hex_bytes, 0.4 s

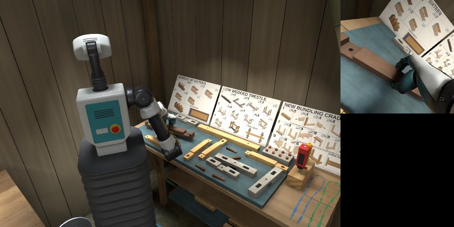R -70 883 1467, 0 100 0, 55 0 84, 34, tips 15 23 124, 23 71 125, 6 71 125, -10 42 56, -22 42 51. Base. Camera 960, -3 47 88, 100 7 0

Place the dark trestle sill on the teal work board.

7FD7FE828800800800CDF800800800800800800800800800800800800800800800800800800
